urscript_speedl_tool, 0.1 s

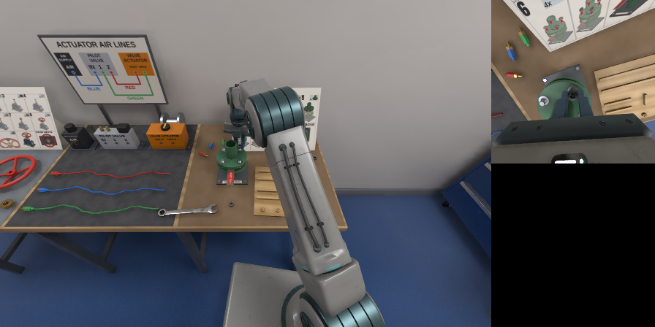R -25 596 632, 0 100 0, 97 0 -26, 18. Base. Camera 741, 0 75 66, 100 0 0

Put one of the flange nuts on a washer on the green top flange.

speedl(in_tool([0.002, 0.003, 0.030, 0.00, 0.00, 0.00]), a=5)
rq_move(255)
set_base([0.000, 0.000, 0.00])
